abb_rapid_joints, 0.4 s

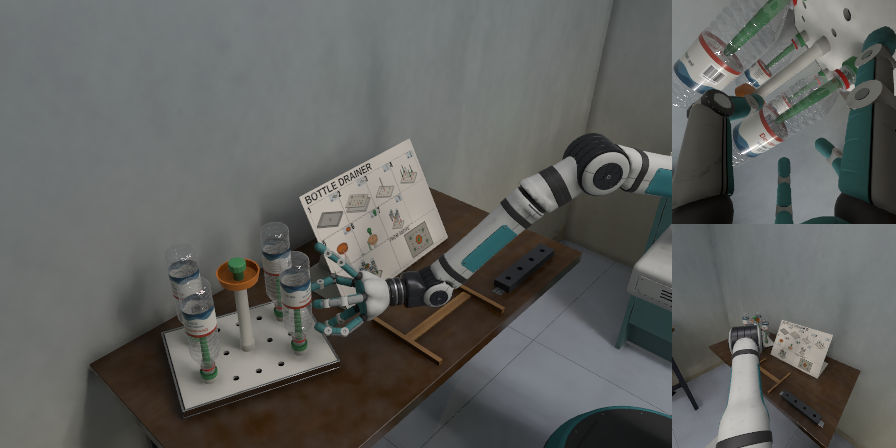R joints -51 65 71 -3 -46 -87, 612 710 156, 59 81 0, -81 59 0, 85, tips 0 -51 147, 111 -36 131, 29 41 146, -30 41 147, -113 -37 129. Torso joints 695. Base. Camera -116 1392 997, 59 -60 -54, -72 -69 -2
MoveAbsJ [-51.4,65.2,70.9,-3.3,-46.1,-87.5], vmax, fine, tool0;
g_MoveTo 85.3;
Set_thumb [0.0,-50.9,146.9];
Set_index [110.8,-36.4,131.0];
Set_middle [29.4,41.0,146.3];
Set_ring [-29.6,41.0,146.7];
Set_little [-112.8,-37.0,128.7];
Set_torso [694.7];
Set_base [0.0,0.0,0.0];

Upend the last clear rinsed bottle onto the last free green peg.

MoveAbsJ [-51.1,56.3,86.5,-3.4,-52.8,-87.7], vmax, fine, tool0;
g_MoveTo 86.0;
Set_thumb [0.0,-51.2,146.9];
Set_index [112.4,-37.1,129.4];
Set_middle [29.6,41.4,146.4];
Set_ring [-29.7,41.5,146.7];
Set_little [-112.7,-37.0,128.8];
Set_base [-0.1,-0.1,0.0];
